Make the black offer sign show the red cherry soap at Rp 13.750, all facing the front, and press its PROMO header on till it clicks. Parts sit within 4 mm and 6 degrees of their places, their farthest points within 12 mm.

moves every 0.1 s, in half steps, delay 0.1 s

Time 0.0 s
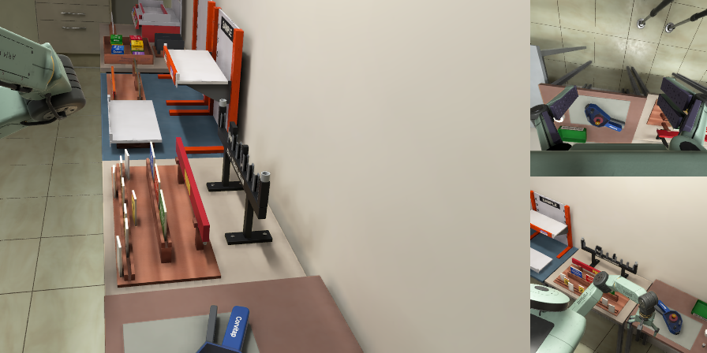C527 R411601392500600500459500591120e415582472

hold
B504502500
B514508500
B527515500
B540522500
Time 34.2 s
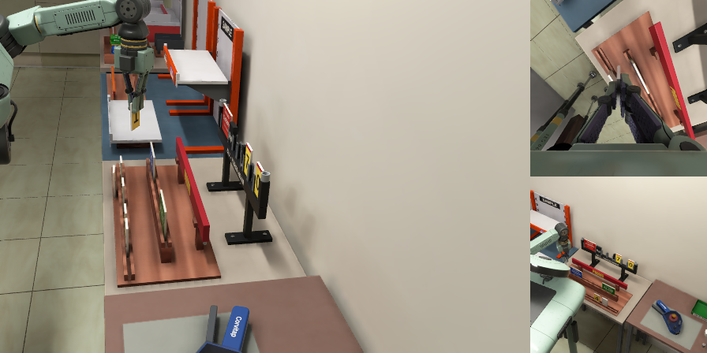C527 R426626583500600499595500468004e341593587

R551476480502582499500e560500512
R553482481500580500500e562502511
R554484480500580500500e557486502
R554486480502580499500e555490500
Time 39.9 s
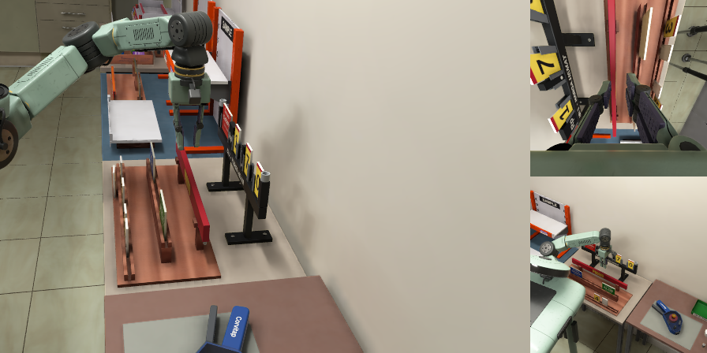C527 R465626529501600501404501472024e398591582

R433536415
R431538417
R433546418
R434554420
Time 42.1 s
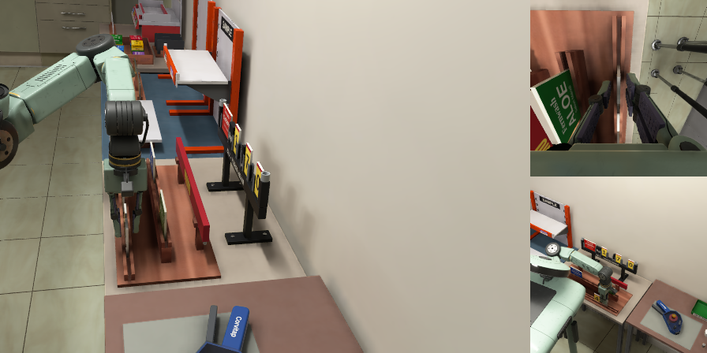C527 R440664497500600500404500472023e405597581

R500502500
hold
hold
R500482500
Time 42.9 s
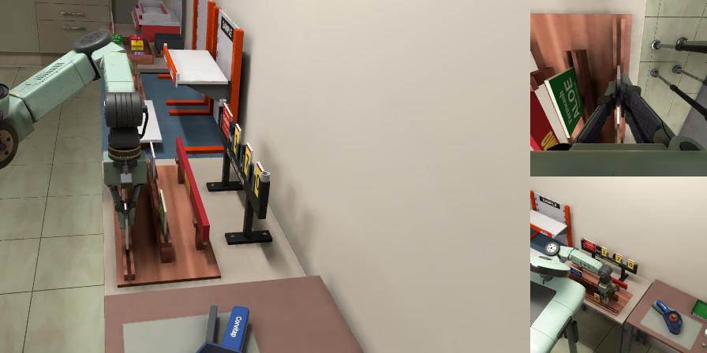C527 R440657497500600500404500472004e404595580

R505396503500482500500e488464489
R509408508498458501500e496480493
R515426514500436503500e489474493
R521442522501422502500e490480495
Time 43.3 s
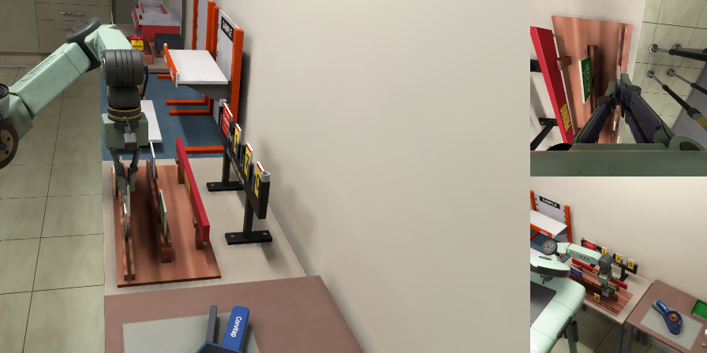C527 R441637498501600500409500459004e401588579

R526452528501420502500e486482496
R530460532500420500500e486486499
R533466535500420500500e489490499
R535472535502422499500e487484498
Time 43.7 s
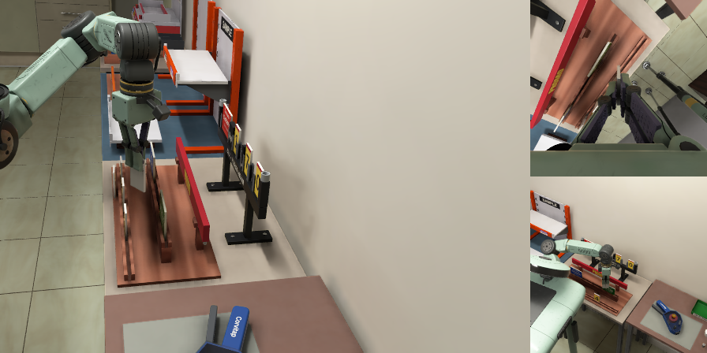C527 R446626504500600500445499417004e398584578

R538476538502422499500e497496500
R539480540500422500500e494492500
R542484543500420500500e490488498
R540486544500422500500e497494497
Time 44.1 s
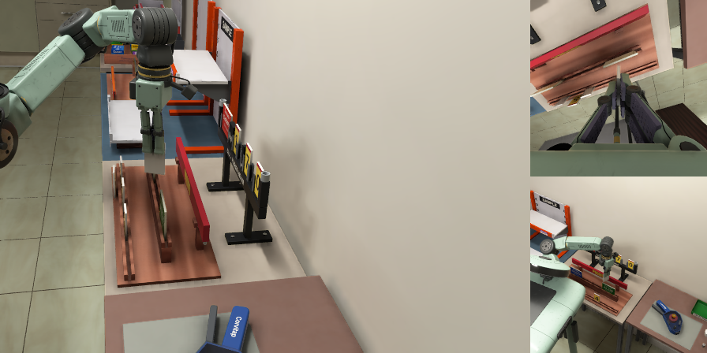C527 R453621511500600500498500400004e397583578

R541486542502420499500e497494497
R541488542500420500500e506502498
R541486542502422499500e506498495
R541486542500422500500e501488492
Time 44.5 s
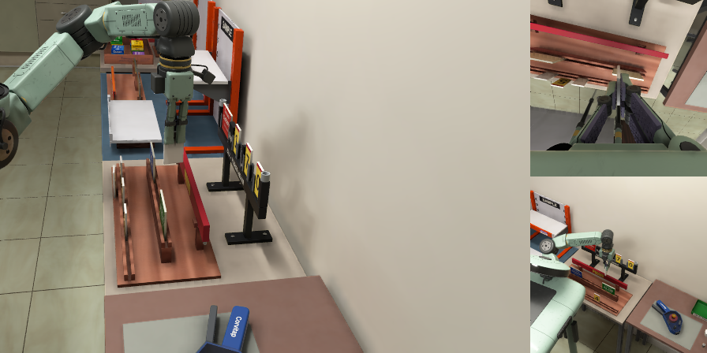C527 R462618520500600499552500414004e397581578

R540486544500420500500e505488490
R540486544500420500500e510498494
R541488542502422499500e511492491
R541488542503422500500e516498491
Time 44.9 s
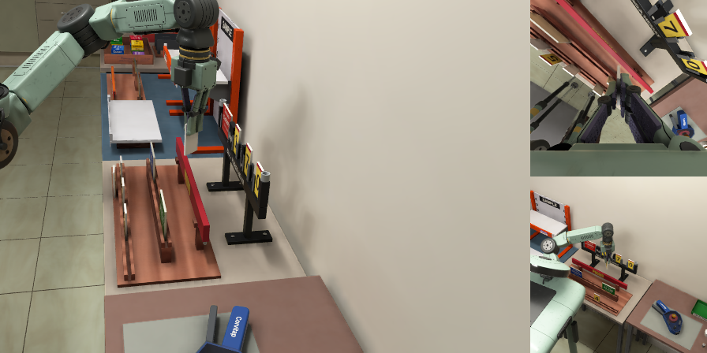C527 R470615529500600499590500455004e398581576

R542486543502420499500e521500490
R549488548500424500500e520498486
R557486554500434500500e523488478
R569490559500458500500
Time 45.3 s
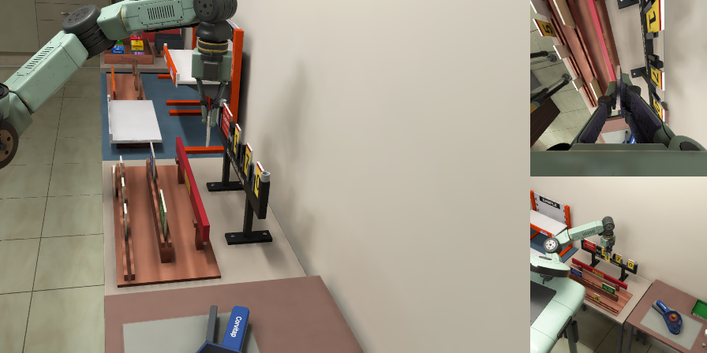C527 R481612539499600499599501515004e403579573

R578498560502484499500
R571510547
R553516526
R528512508
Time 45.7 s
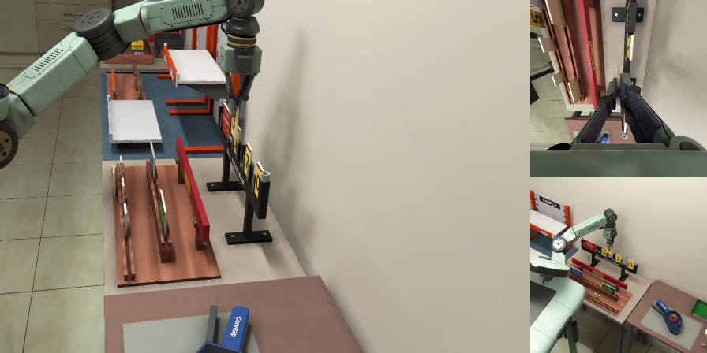C527 R494612549499600499596501528004e411581568

R510506502
hold
hold
R500510500
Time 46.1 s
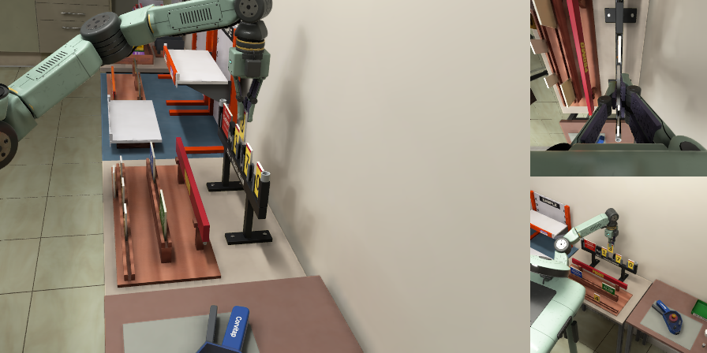C527 R497613551500600500596500528004e414582567

R500520500
R500530500
R500534500
R498540501
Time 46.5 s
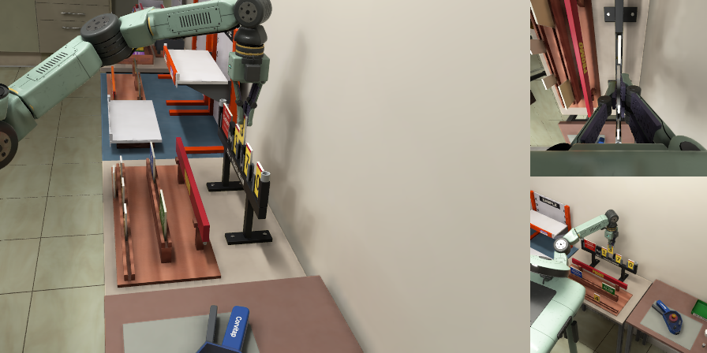C527 R497617550500600500596500527004e413583568

R500544500
R500544500
R500540500
R500530500
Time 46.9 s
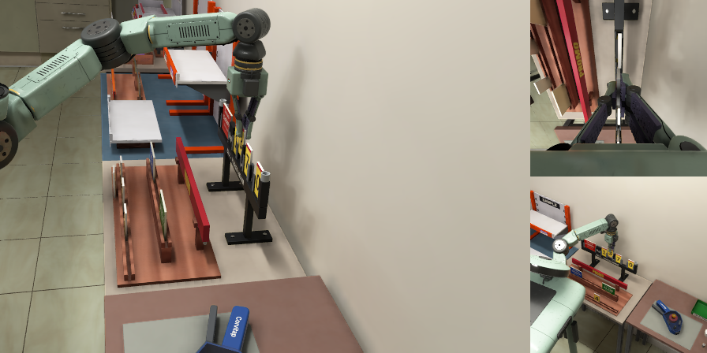C527 R497625551500600500596500527004e412587571

R500520500
hold
hold
R500502500499500498518
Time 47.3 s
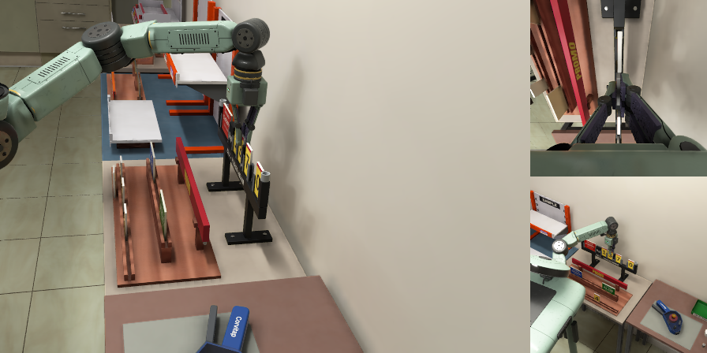C527 R497630551500600500596500527004e412588572

hold
hold
R500500500
hold
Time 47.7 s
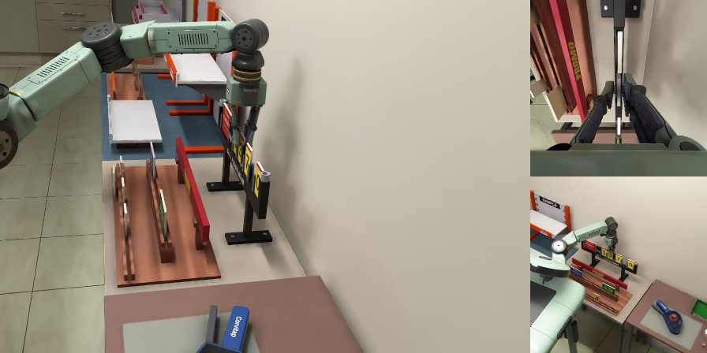C527 R497630551501600499596500527019e411589573

hold
R500496500
R500478500
R497458500
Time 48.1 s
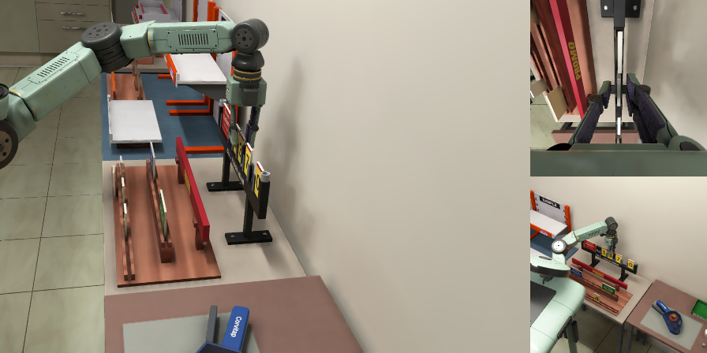C527 R497630551501600499596500527024e412588572

R487440500
R474436504
R446458507
R418484509501502502500
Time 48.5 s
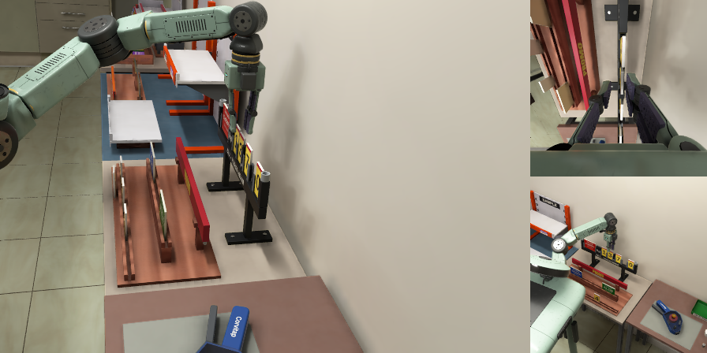C527 R495619551501600499596499527024e410584571

R401510513e414502550
R395524513
R394532511498502501500
R394534511
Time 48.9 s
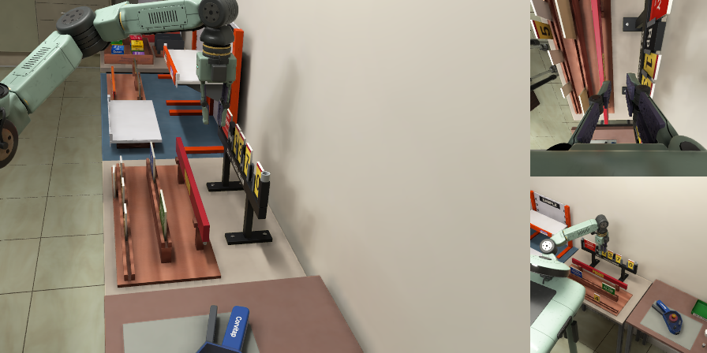C527 R476619553501600500596499527024e393583580

R394534511
R393536513
R395536513e402530523
R397536512500502503500e403536519
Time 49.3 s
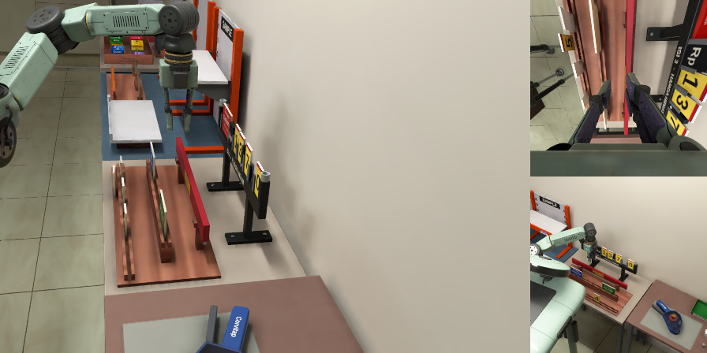C527 R455626555501600500597499526024e372586587

R397538512
R400542512
R400552512498502501500
R411558510
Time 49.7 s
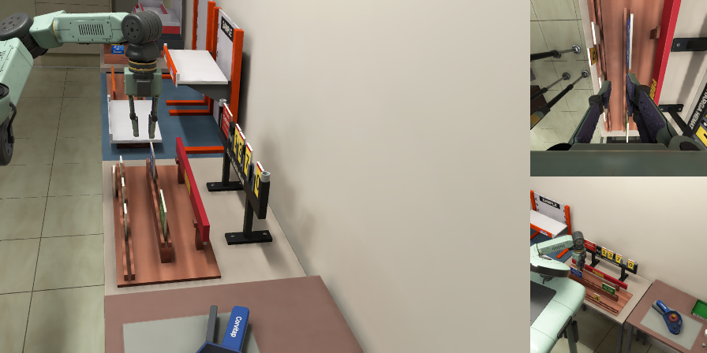C527 R434634558500600500597499525024e351593589

R426574508
R443580507
R466574503e462548498
R487554500e488532502
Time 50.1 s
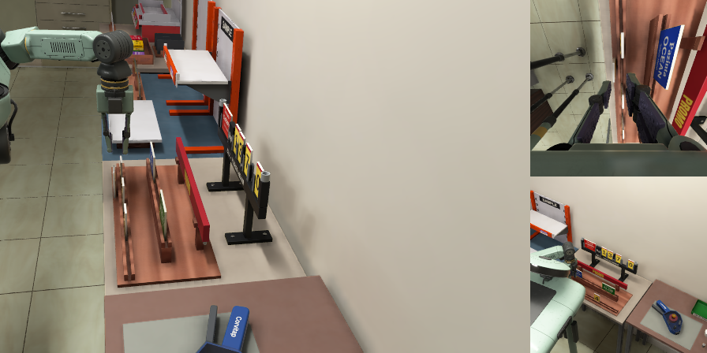C527 R418648560501600500597499524024e334604588

R500530500e500514503
Re501504502
hold
hold
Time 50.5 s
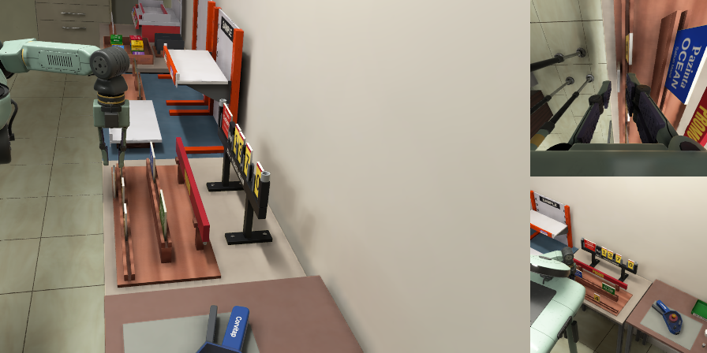C527 R417655560500600500597500524024e332608589

R500512500
R499526498500502500500
R499538498
R500540500
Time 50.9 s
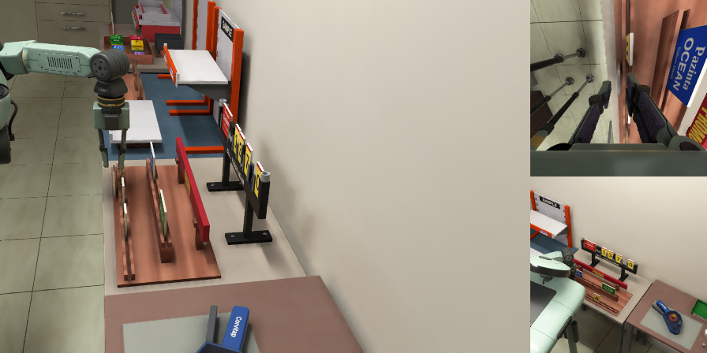C527 R417658560500600500597500524024e332609589

R500534500
R500522500500500500476
R500512500
hold
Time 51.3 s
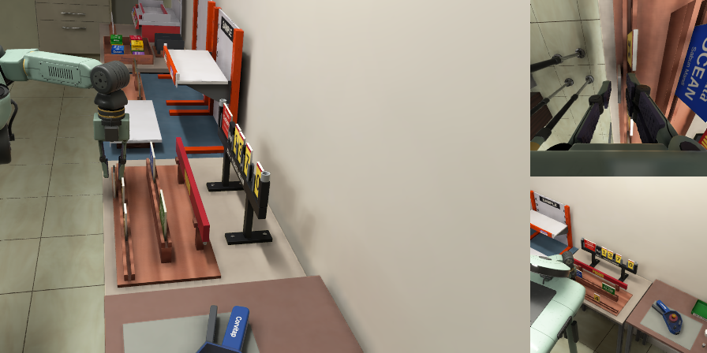C527 R416665560500600499597500523020e331613589

hold
R500500500
hold
hold
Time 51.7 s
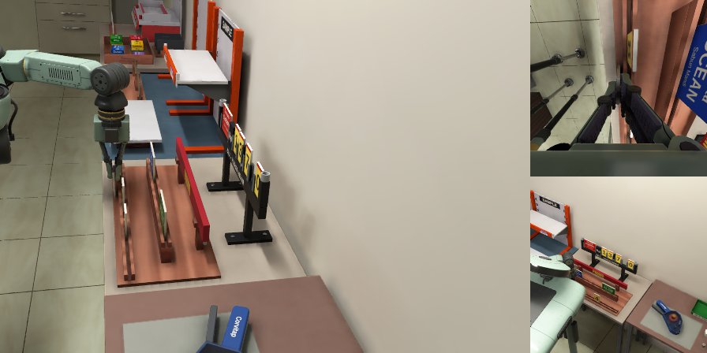C527 R417665560500600500597500523004e331613589

R500482500
R500460500
R500430500
R500410500
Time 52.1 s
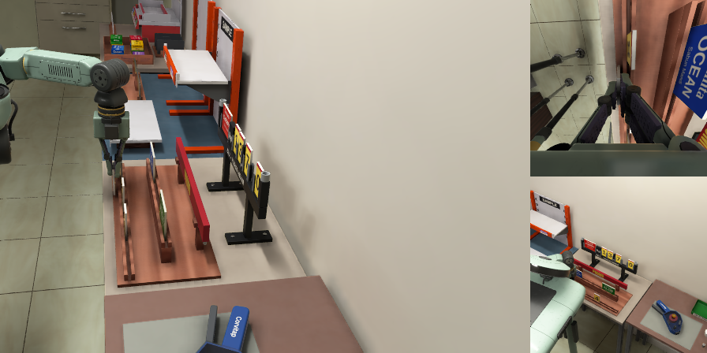C527 R417661560500600500597500523004e331611589

R503396500500506500500e503424482
R506392498500516500500e507422481
R516400491500538500500e529448494
R528416487500562500500e554482511
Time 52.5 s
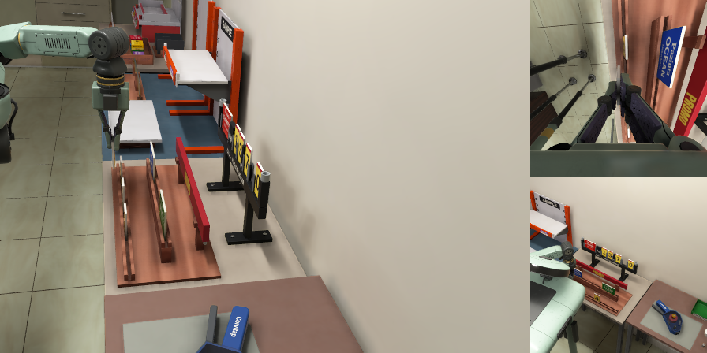C527 R417641560500600500598500518004e332598586

R541432481500576503500e563470509
R549448477501578502500e568466505
R558458472500580500500
R561470469499580498500
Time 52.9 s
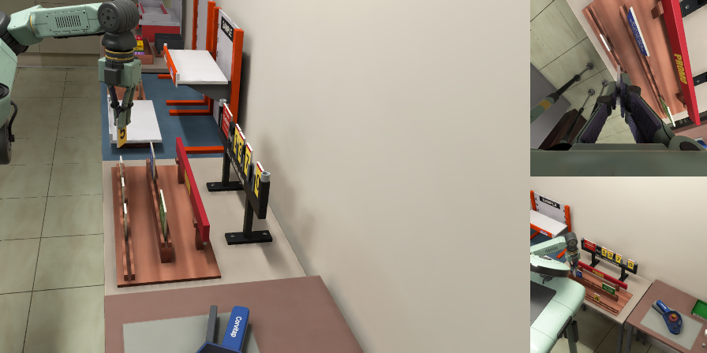C527 R424626556500600500596501471004e344591587

R565478468500580500500e590498510
R566482467500580500500e580482498
R566484467500580500500e578488496
R568486468500580497500
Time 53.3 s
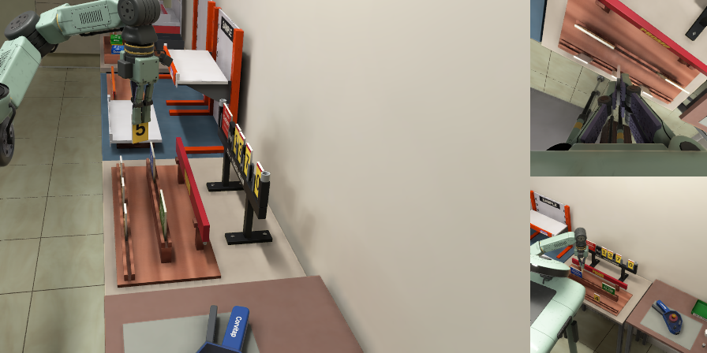C527 R437621550499600500565501424004e362590589

R568488468500578497500
R566486467500580500500e578490483
R568486466500582500500e576486478
R566486467500580497500
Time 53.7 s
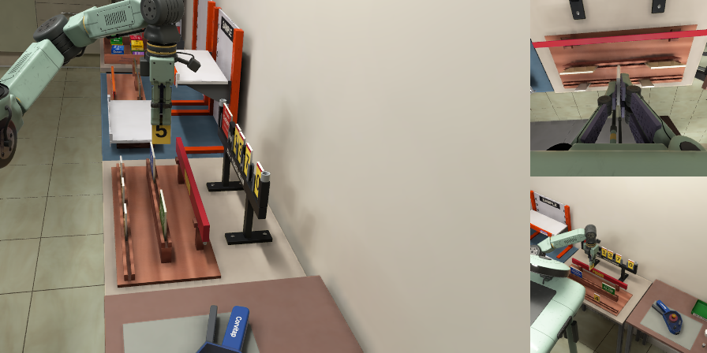C527 R451618543499600500514500401004e380590587

R566488467500580497500e576502478
R568488468500578500500e566486470
R566486467500580500500e566490467
R566486467500580497500
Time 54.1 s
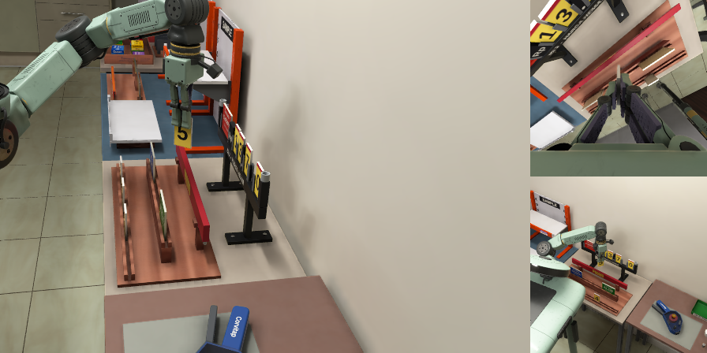C527 R465615536499600500458500409004e395588582

R566488467500580497500
R569486467502580499500e562488455
R575486465502570499500e560480447
R587486463500560497500e569488439
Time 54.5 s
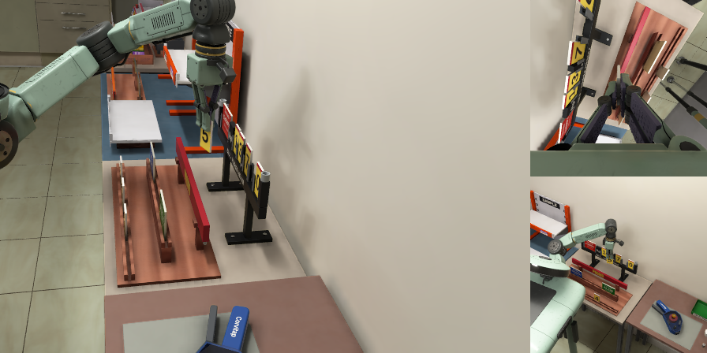C527 R481612529499600501413500451004e413586571

R599494465499538498500
R599502474
R580510489
R555516503502500496500
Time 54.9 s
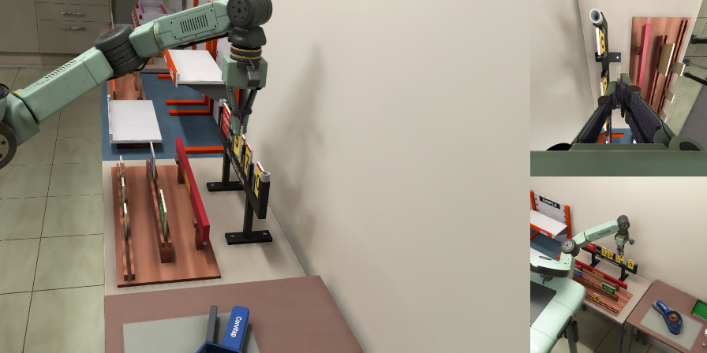C527 R498611522499600500404499472004e425587559

R528514508
R510506505
hold
hold
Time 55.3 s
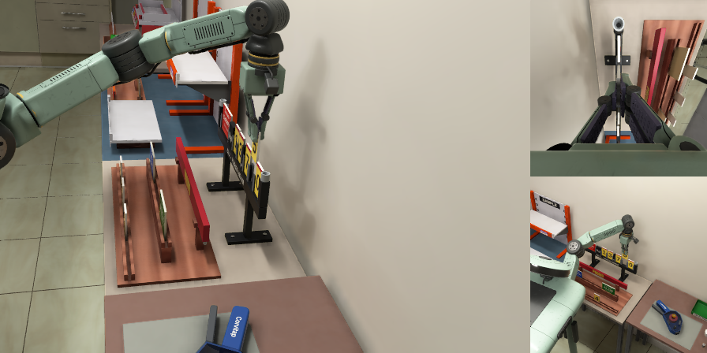C527 R505613523500600500404501473004e429588555

R500510500
R500520500
R500528500
R500532500
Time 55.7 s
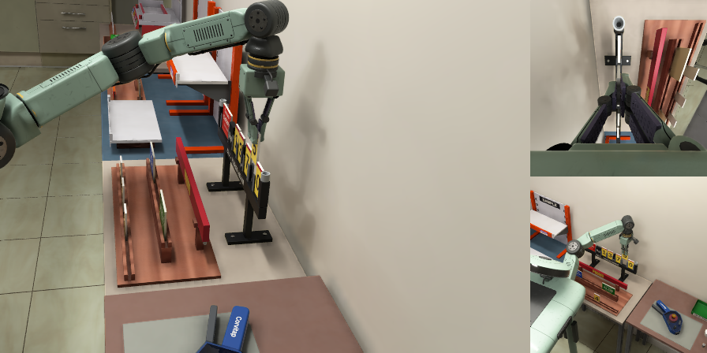C527 R505616523501600500404501472004e428589557

R500540500
R500546500
R500546500
R500538500
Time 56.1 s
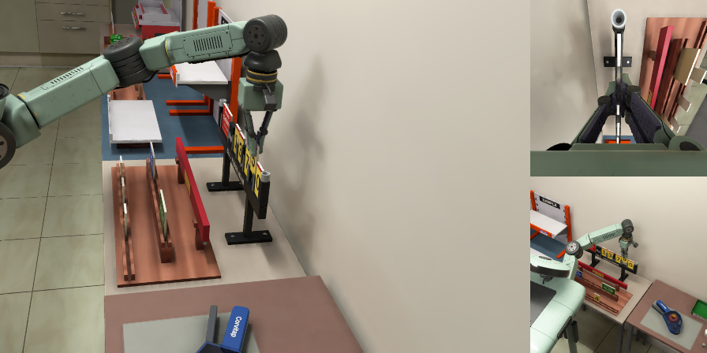C527 R505623523501600501404501472004e428592559

R500528500
R502520499
hold
hold
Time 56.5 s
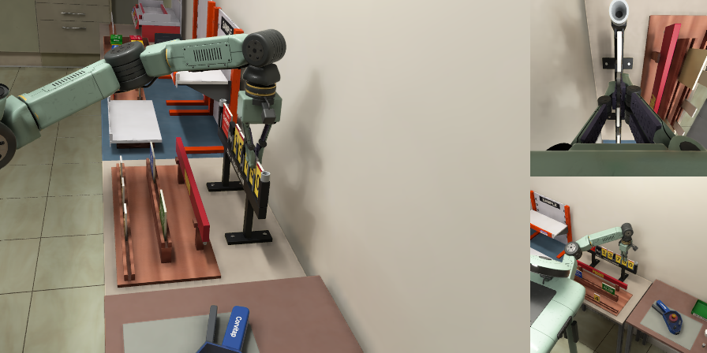C527 R505629523501600500404501472004e428595561

hold
R498502501500500500518
hold
hold
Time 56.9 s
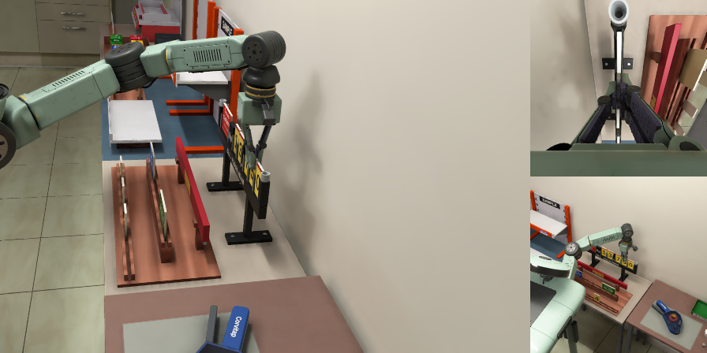C527 R505630523501600501404501472006e428595561

hold
hold
hold
R500486500
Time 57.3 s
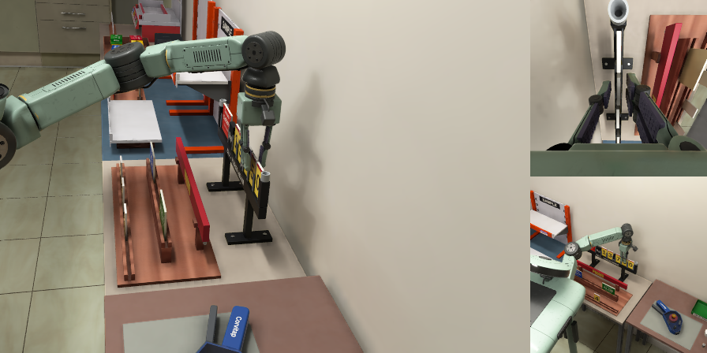C527 R505630523501600500404501472024e428596561

R502462499
R494442502
R481438511
R457458529500500500510
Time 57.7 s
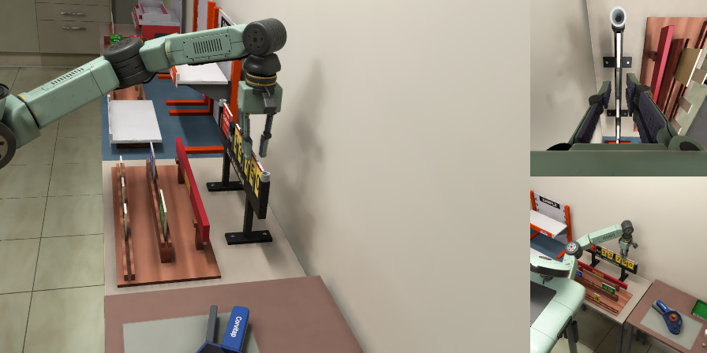C527 R504622523501600500404501472024e428593560

R433494544
R415526554
R409546557
R409558557e405512573
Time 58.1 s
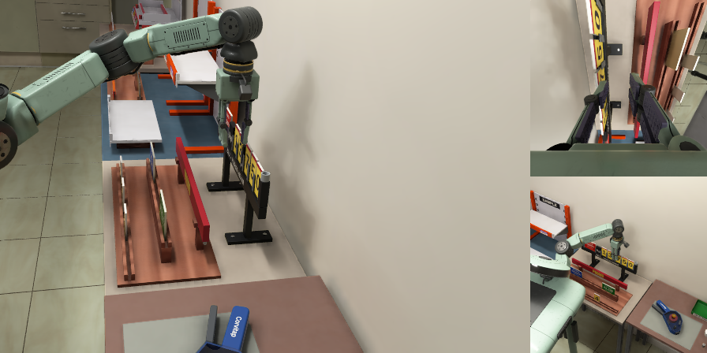C527 R488623534501600501404502472034e413593574

R413566556e403512565
R418574552
R427584544498500504500
R445584534
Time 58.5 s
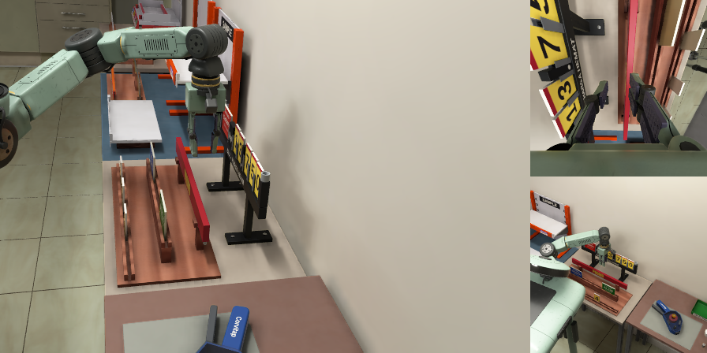C527 R473635543501600501404501472034e398595584

R470568520498500501500
R488544508
R496520501
hold
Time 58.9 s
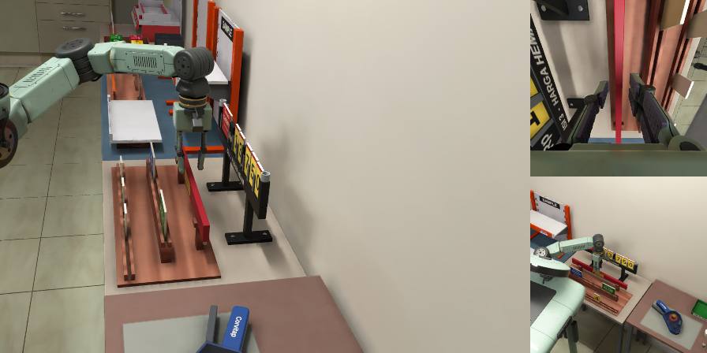C527 R467648547500600500404500472034e389604590

R500500500
hold
hold
R500518500
R500534500
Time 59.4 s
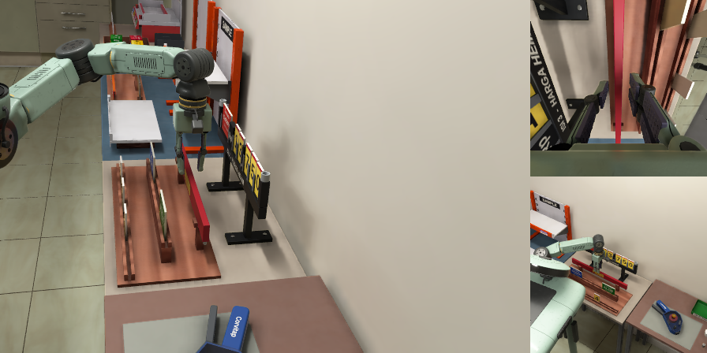C527 R467648547500600500404500472034e389604590

R500546500
R500544500
R500534500
R500524500500500500466
